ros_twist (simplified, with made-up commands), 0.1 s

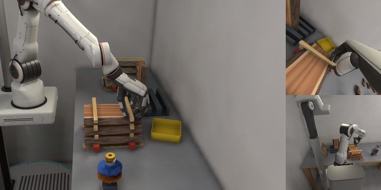R 521 -341 155, 0 -5 -100, 100 4 -1, 24, tips 21 44 177, 34 89 178, 9 89 178, -14 58 93, -31 57 82. Base. Camera 315 -1337 741, 22 87 -44, 98 -21 8

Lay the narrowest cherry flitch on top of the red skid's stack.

twist: {linear: {x: 0.006, y: 0.001, z: 0.060}, angular: {x: 0.00, y: 0.00, z: 0.00}}
gripper: {position: 0.032}
thumb: {thumb_x: -0.001, thumb_y: -0.031, thumb_z: 0.000}
index: {index_x: 0.000, index_y: 0.029, index_z: 0.000}
middle: {middle_x: 0.000, middle_y: 0.030, middle_z: 0.000}
ring: {ring_x: 0.000, ring_y: 0.000, ring_z: 0.000}
little: {little_x: 0.000, little_y: 0.000, little_z: 0.000}
cmd_vel: {linear: {x: 0.000, y: 0.000}, angular: {z: 0.00}}
